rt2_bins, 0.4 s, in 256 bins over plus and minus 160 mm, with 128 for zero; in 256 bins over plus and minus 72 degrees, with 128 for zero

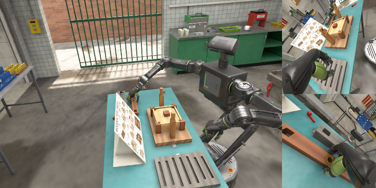R 564 -415 21, 0 -1 -100, 96 -26 0, 44, tips 15 17 124, 24 76 126, 6 77 125, -10 40 66, -21 39 59. L 403 380 196, 1 0 -100, -50 87 0, 19, tips 15 -30 125, 24 -64 126, 6 -64 125, -10 -41 66, -22 -39 59. Base. Camera 997 945 903, -30 -82 -49, -92 38 -6

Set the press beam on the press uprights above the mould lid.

0 128 128 128 128 128 128 190 129 144 125 127 120 126 128 122 126 128 128 126 128 128 126 128 128 128 128 128 128 204 128 128 128 128 128 128 128 128 128 128 128 128 128 128 128 128 128 128
